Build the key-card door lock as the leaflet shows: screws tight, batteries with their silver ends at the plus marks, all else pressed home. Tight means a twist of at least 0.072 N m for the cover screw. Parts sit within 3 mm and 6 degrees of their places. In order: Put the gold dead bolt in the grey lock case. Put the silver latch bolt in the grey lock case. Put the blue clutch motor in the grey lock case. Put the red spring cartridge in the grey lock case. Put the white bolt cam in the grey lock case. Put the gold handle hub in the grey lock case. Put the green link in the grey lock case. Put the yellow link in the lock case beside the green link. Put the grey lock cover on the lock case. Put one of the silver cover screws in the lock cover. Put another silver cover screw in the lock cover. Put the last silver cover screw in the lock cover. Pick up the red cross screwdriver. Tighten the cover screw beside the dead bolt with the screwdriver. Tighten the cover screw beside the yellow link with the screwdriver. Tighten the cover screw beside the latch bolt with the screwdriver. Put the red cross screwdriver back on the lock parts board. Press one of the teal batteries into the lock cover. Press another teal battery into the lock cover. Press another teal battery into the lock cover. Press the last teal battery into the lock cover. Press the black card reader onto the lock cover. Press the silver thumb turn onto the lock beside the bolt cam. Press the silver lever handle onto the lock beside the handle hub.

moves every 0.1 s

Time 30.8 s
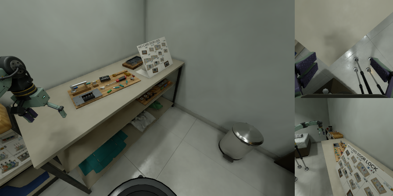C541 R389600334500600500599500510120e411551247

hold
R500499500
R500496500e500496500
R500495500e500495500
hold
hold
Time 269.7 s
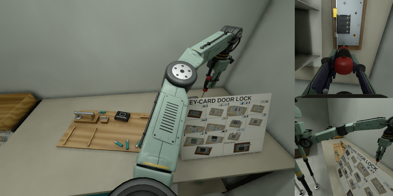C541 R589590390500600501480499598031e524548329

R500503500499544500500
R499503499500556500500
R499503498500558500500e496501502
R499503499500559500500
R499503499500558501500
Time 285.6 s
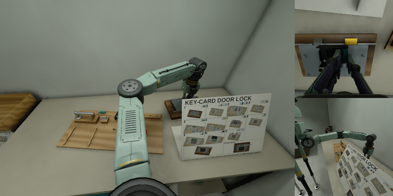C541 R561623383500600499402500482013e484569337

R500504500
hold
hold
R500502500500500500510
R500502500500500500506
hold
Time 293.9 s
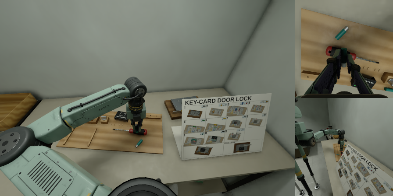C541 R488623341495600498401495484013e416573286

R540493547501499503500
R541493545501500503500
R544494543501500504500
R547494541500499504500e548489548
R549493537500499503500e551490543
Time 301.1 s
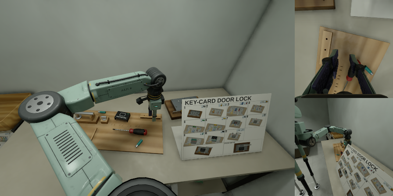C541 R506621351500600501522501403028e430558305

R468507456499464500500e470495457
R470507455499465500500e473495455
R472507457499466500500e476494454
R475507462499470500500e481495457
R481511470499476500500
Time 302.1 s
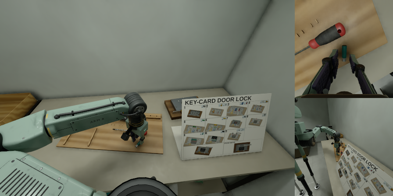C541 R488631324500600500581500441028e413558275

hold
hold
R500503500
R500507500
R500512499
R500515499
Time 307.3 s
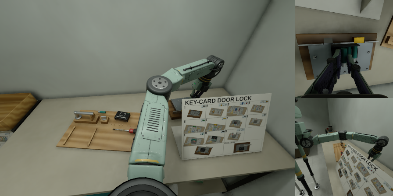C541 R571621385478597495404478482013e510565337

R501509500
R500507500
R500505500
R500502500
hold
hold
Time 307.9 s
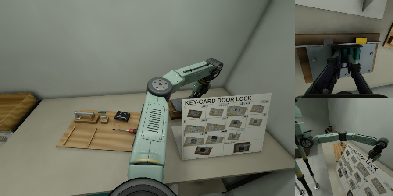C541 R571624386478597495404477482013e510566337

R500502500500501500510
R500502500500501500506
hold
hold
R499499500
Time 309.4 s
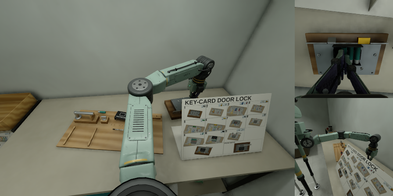C541 R570621385500600500402500481000e493568338

hold
R500502500
R500506500
R500508500
R500509500e499502500
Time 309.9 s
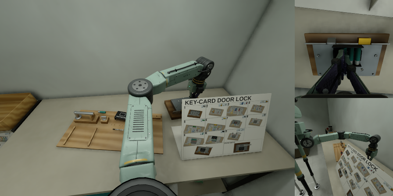C541 R570623385500600500402500481000e493568338

R499510500e498502500
Re499500500
hold
hold
hold
R500499500
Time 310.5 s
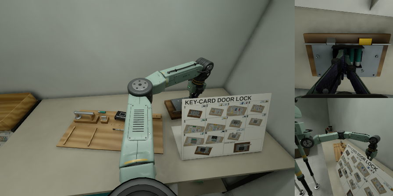C541 R570623385500600500402500481000e493568338

R499491500
R495477500
R488467500500499500500
R475473499500494500500
R463487498500489500528e466492495
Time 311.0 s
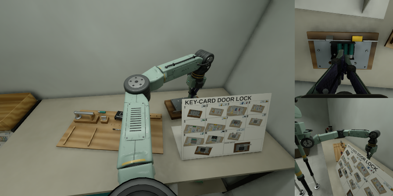C541 R565613385500600500403500478000e489563337

R451498498500486500500e455495492
R444503498499485500500e451499489
R440506498499485500500e450501486
R438507498499485500500e449503482
R438506497499484500500e452504480
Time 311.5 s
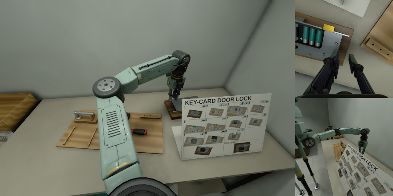C541 R536614384500600500412500453028e463563330

R438506497499484500500e455504478
R438506497500485501500e458503476
R438506498500485501500e461502474
R438505498499484500500e464502473
R439505497499484500500e467503473
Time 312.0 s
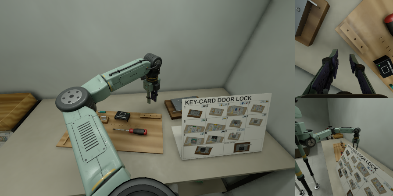C541 R503617383500600500429501429028e441564317

R439506497500484501500e470503473
R439506497500485501500e473503473
R438506498500484500500e476503474
R439506498500485500500e479503475
R438506497500484501500e481504476
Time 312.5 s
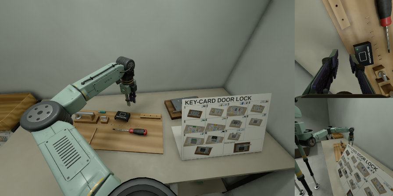C541 R470620381500600500452501412028e426566302

R438505497500484501500e483503476
R439505497500485500500e486501479
R440506498500485500500e489503483
R441505498500485500500e491502485
R448506498500487501500
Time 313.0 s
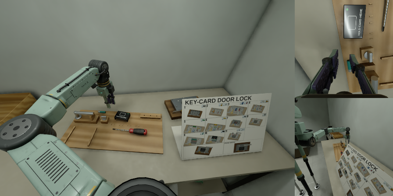C541 R438623380501600500479500402028e419568292

R457510498500489501500
R469515498500492501500
R483516499500496501500
R493514500
R499508500
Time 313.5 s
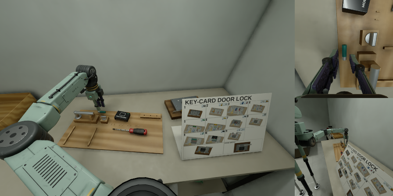C541 R424629379500600500491500400028e417572289

hold
hold
R500503500500499500500
R500508500
R500513500e499504498
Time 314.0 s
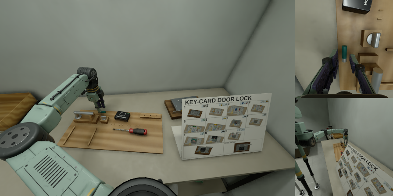C541 R424632379500600500492500400028e417573289

R500515499e499505498
R500513499e499506497
R500510500e498506499
Re500501499
R500502500500500500479
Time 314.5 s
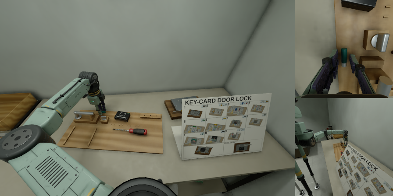C541 R424637379500600500492500400028e417575289

hold
hold
hold
hold
hold
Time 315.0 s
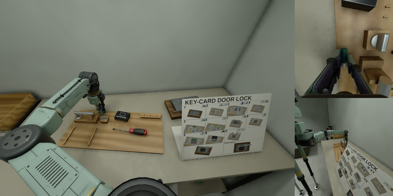C541 R424637379500600500492500400014e417575289

hold
hold
R500499500
R500493500
R501486500
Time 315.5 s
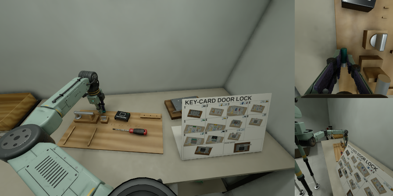C541 R424636379500600500492500400013e417575289

R508476500
R517469501500501500500
R528474502499506500500e505484508
R538485502498511500500e507489512
R549493502497514500500e510492517
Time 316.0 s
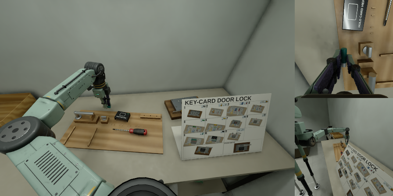C541 R437625379499600499481498402013e419569291

R558494503497515500500
R563494503497516501500
R562495503497516501500e519496527
R563495504497516500500e522493528
R563495503497515500500e524494528
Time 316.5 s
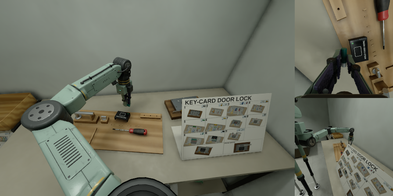C541 R470622381497600494454493411013e428566304

R564494503498515501500e528497531
R563495503498515502500e531498531
R564495503498516501500e536495532
R564495503498516501500e538496530
R562495504498515501500e542496529
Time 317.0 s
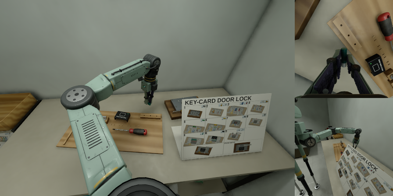C541 R503619383492599491431488428013e445564320

R563494504498515501500e546496528
R563494503498516502500e550496526
R564494503499516502500e552497523
R563495503499516502500e555497520
R563495504500515502500e557497516
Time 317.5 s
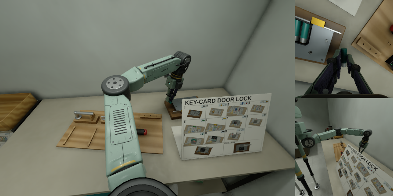C541 R537616384485598491414482451013e472562333

R563495504500515502500e560498512
R562495503500515502500e562498508
R559495503500515502500e561498503
R554496503500514502500e560499499
R545501503500511502500e552502496
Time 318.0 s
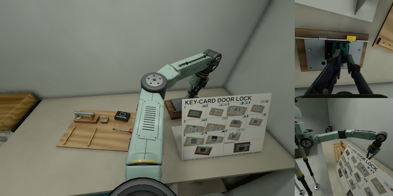C541 R568614386479598494406478476013e505561337

R534507502501509501500e538504496
R519512502
R508514502
R501509501
R500503500
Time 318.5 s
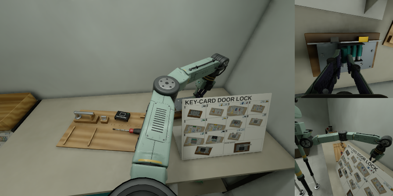C541 R575619386478597496404478481013e516564335

R500500500
hold
hold
R500503500499501500500
R500506500498501500500
R500509500
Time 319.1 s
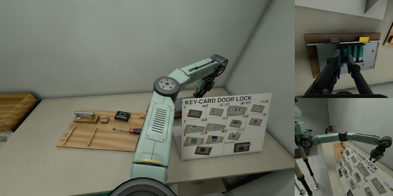C541 R575620386478597494404478482013e516565335

R500510500
R500510500
R500508500
R500505500
R500502500
hold
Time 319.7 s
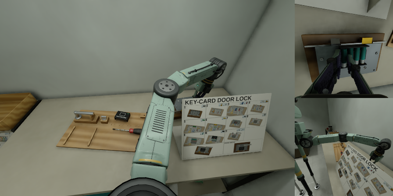C541 R575624386478597495404477482013e516567336

hold
R500501500500500500510
R500501500500500500506
hold
hold
R499499500
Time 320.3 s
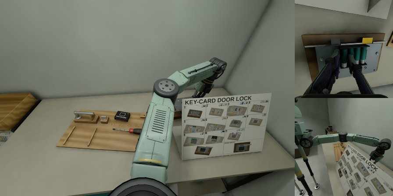C541 R575624386478597495404477482019e516567336

R499496500
R499494500501500495500
R499494500503500487500
R497495501504499484500e455497505
R497496500503499486500
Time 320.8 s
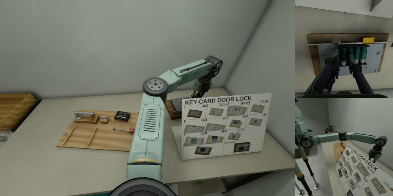C541 R575622386492600498402492481020e505566337

R499498500502500491481
R500500500
R500500500500500499500
hold
R500500500
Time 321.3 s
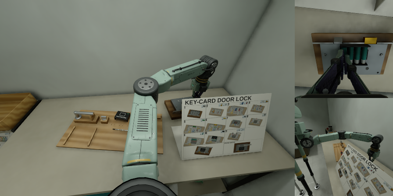C541 R574621386500600500402500481000e499567338

hold
R500502500
R500505500
R500508500
R500509500
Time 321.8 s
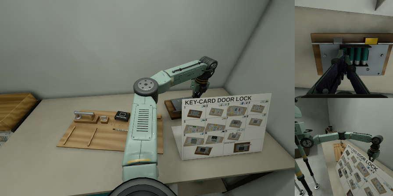C541 R575622386500600500402500481000e499568338

R500510500
hold
R499505500
hold
hold
R499499500
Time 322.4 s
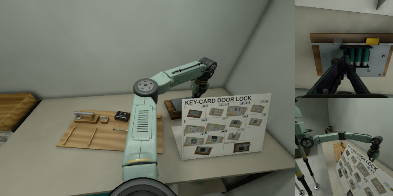C541 R575624386500600500402500481000e498568338

R498490500
R493476499
R485466497500499500500
R470473495500492500500e472483497
R458489494500485500540e458490495
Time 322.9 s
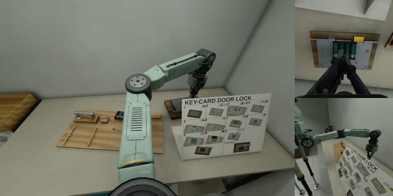C541 R565612385500600501404500474000e492563337

R446500493499482500540e447497492
R440504491499482500540e442501488
R435506490499481500540e441502484
R435507489499482500540e442503479
R434506489499481500540e445503476
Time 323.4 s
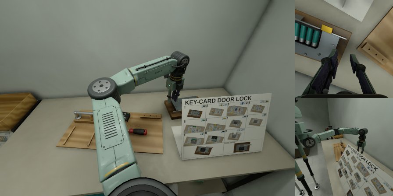C541 R533614380501600501417501444036e462563330

R434506489499481501540e447503472
R436506490499482501500e453503471
R435506490499481500500e455503468
R434505490499481500500e457504465
R436505490499482500500e463502465
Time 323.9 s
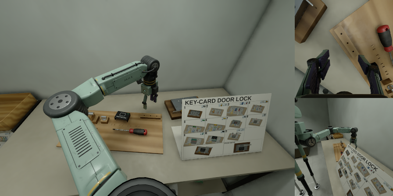C541 R499617375501600501441501419071e437564313

R436506490499481501500e466502464
R437506490499482501500e469503463
R440505491500483500500e473503464
R444506491500484500500e479503469
R454509493500487501500e484503474
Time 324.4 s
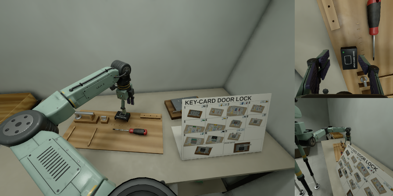C541 R468620370501600500469501405071e421566294

R465513495500489501500
R480515497
R492515499
R498510500
hold
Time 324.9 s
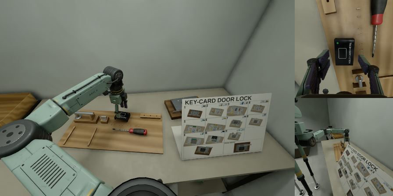C541 R460626369500600500476500403071e417570289

hold
hold
R500504500
R500508499
R500513499
R500516500
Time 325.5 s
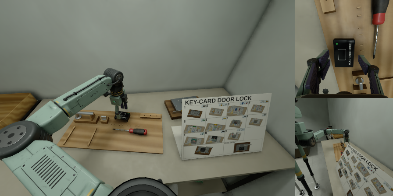C541 R460629368500600500476500403071e417571289

R500515500
R500511500
R500506500500499500500
R500502500500499500475
hold
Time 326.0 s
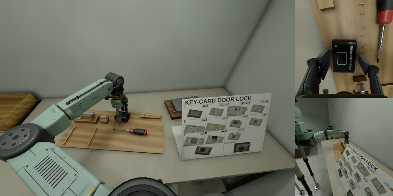C541 R460634368500600500477500403071e417574289

hold
hold
hold
hold
hold
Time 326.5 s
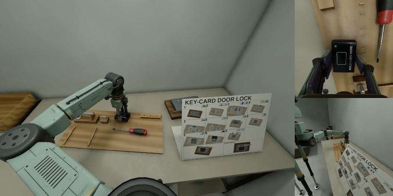C541 R460634368500600500477500403057e417574289

hold
R500499500
R500494500e500493500
R502486500
R509475501
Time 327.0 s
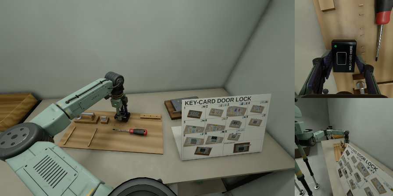C541 R460632368500600500477500403056e417573289

R520468503
R538471506499496500500e515483523
R554481508499493500500e521485531
R562489510500492500500e526490536
R563491511500492500500e529492537
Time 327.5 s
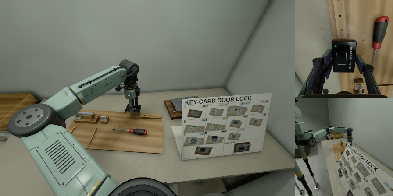C541 R482619372499600500485500401056e426565301

R562492510500493499500e532493536
R562493510500493499500e534493534
R564493510501493500500e538495534
R563492510501493500500e542494533
R565492509500493499500e546493531
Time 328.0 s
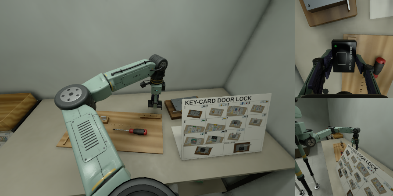C541 R515616377499600500498500400056e445561320

R564492510500492499500e548493528
R564492510501492500500e550496525
R562491510501493500500e553495522
R563492510501493500500e555495518
R562493510501493499500e556497515
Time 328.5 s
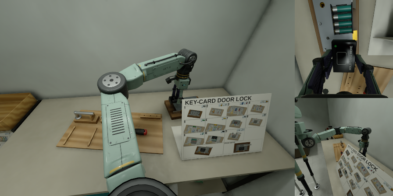C541 R548611382499600499512499401056e474558333

R555498508501494499500e549501510
R543504507501495499500e541503507
R525510505501497500500
R510513502
R502509501
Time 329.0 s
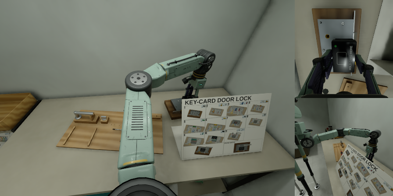C541 R568614385499600500519500402056e492560336

hold
R499500500
hold
R500501500
R500504500500500499500
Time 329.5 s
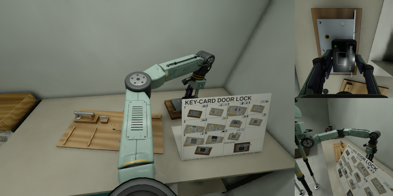C541 R568615385500600500519500402056e492560337

R500508500501499498500
R499512500501499498500
R499513501
R500512500
R500510500
